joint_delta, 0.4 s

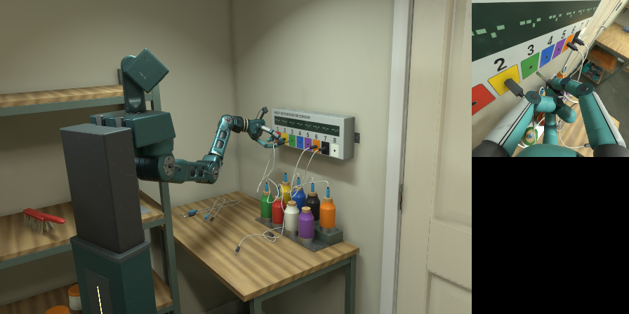R joints -13 64 70 -55 -71 156, 715 -76 386, 20 -88 -43, -96 -9 -26, 18, tips 0 29 106, 10 6 151, -10 6 151. Torso joints 596. Base. Camera -727 -948 755, 77 59 -25, 60 -80 -5

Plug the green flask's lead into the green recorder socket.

R505512476502524510499t500500501i480489486m520489486 B500500500
